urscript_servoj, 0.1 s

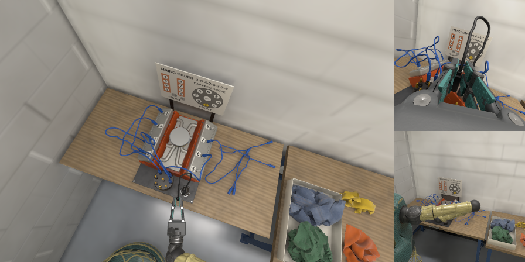R joints 106 73 25 140 -50 76 125, 590 -331 324, 100 7 2, 7 -100 0, 15. Torso joints 822. Base. Camera 527 -365 1303, 40 -3 -91, 7 -100 6
servoj([1.8497, 1.2795, 0.4441, 2.4382, -0.8720, 1.3190, 2.1806])
rq_move(220)
set_torso([0.822])
set_base([0.000, 0.000, 0.0000])

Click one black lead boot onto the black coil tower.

servoj([1.7048, 1.1230, 0.5624, 2.3894, -0.6923, 1.6106, 2.1810])
rq_move(236)
set_base([0.000, 0.000, 0.0005])
